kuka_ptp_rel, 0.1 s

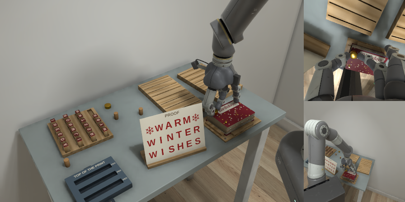R joints 26 18 -33 130 6 41 45, 277 -330 70, 1 0 -100, -62 -78 0, 19, tips 0 -24 175, 30 96 176, 0 18 177, -30 95 176. Torso joints 699. Base. Camera 445 464 692, 5 -80 -60, -100 -4 -2

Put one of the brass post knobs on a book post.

PTP_REL {A1 -1.22, A2 0.30, A3 -1.44, A4 0.03, A5 0.85, A6 0.21, A7 10.90}
GRIP(4.9)
